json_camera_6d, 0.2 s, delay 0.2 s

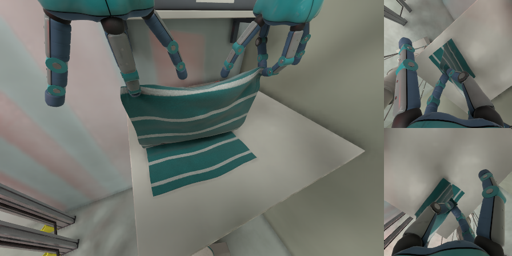R 138 -123 254, 4 57 82, 22 80 -56, 0, tips 0 5 119, 75 0 121, 0 18 119, -76 0 121. L -82 -60 174, -7 59 80, -47 -73 50, 0, tips 0 6 125, 83 0 119, 0 -7 124, -75 0 122. Base. Head -6 42. Camera 297, 0 -74 -67
{"right": {"position": [0.138, -0.123, 0.254], "rotation": [0.974, -0.208, 0.092, 0.223, 0.798, -0.560], "gripper": 0.000, "thumb": [0.000, 0.005, 0.119], "index": [0.075, 0.000, 0.121], "middle": [0.000, 0.018, 0.119], "ring": [-0.076, 0.000, 0.121]}, "left": {"position": [-0.082, -0.060, 0.174], "rotation": [-0.878, 0.343, -0.334, -0.473, -0.727, 0.498], "gripper": 0.000, "thumb": [0.000, 0.006, 0.125], "index": [0.083, 0.000, 0.119], "middle": [0.000, -0.007, 0.124], "ring": [-0.075, 0.000, 0.122]}, "base": [0.000, 0.000, 0.000], "head": [-0.104, 0.734]}

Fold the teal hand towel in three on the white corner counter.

{"right": {"position": [0.134, -0.140, 0.254], "rotation": [0.974, -0.211, 0.087, 0.224, 0.804, -0.550], "gripper": 0.000, "thumb": [0.000, 0.024, 0.103], "index": [0.075, 0.000, 0.122], "middle": [0.000, -0.009, 0.102], "ring": [-0.076, 0.000, 0.122]}, "left": {"position": [-0.085, -0.076, 0.173], "rotation": [-0.878, 0.343, -0.334, -0.473, -0.730, 0.493], "gripper": 0.000, "thumb": [0.000, -0.025, 0.100], "index": [0.084, 0.000, 0.118], "middle": [0.000, 0.033, 0.087], "ring": [-0.075, 0.000, 0.122]}, "base": [0.000, 0.000, 0.001], "head": [-0.104, 0.733]}
